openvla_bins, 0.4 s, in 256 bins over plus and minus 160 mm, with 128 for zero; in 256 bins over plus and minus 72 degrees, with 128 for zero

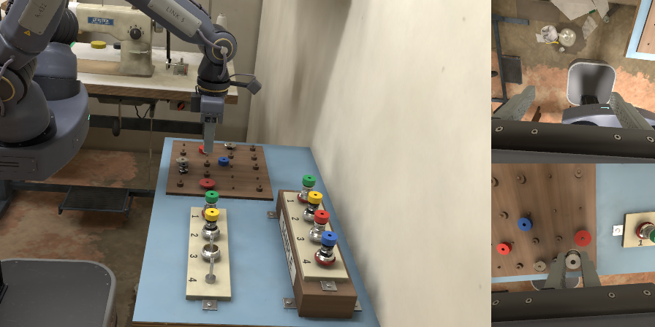R -82 -44 1145, -11 88 46, 6 46 -88, 20. L -235 -403 1441, -11 88 46, 9 47 -88, 110. Base. Camera 1451, 11 -88 -46

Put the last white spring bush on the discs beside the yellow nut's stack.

136 164 60 128 128 128 33 128 128 128 128 128 128 255 128 128 128
